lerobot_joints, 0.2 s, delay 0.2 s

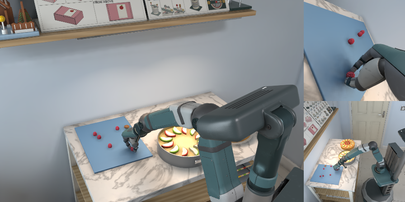R joints 11 16 110 14 -18, 609 -103 24, 2 -19 -98, 100 6 1, 7, tips 15 31 124, 16 61 125, 6 44 73. Torso joints 470. Base. Camera -200 635 894, 59 -63 -50, -72 -69 1
{"j1.pos": 11.0, "j2.pos": 16.5, "j3.pos": 109.8, "j4.pos": 14.5, "j5.pos": -17.9, "grip.pos": 7, "thumb_x.pos": 15.2, "thumb_y.pos": 30.9, "thumb_z.pos": 124.4, "index_x.pos": 15.5, "index_y.pos": 61.5, "index_z.pos": 125.0, "middle_x.pos": 6.4, "middle_y.pos": 44.1, "middle_z.pos": 73.0, "t1.pos": 470.4, "forward.pos": 0.0, "left.pos": 0.0, "turn_left.pos": 0.0}

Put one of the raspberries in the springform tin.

{"j1.pos": 11.0, "j2.pos": 16.1, "j3.pos": 109.7, "j4.pos": 15.0, "j5.pos": -17.9, "grip.pos": 3, "thumb_x.pos": 15.2, "thumb_y.pos": 33.9, "thumb_z.pos": 123.5, "index_x.pos": 15.5, "index_y.pos": 58.6, "index_z.pos": 124.5, "middle_x.pos": 6.3, "middle_y.pos": 43.1, "middle_z.pos": 71.2, "t1.pos": 470.4, "forward.pos": 0.2, "left.pos": 0.0, "turn_left.pos": 0.0}
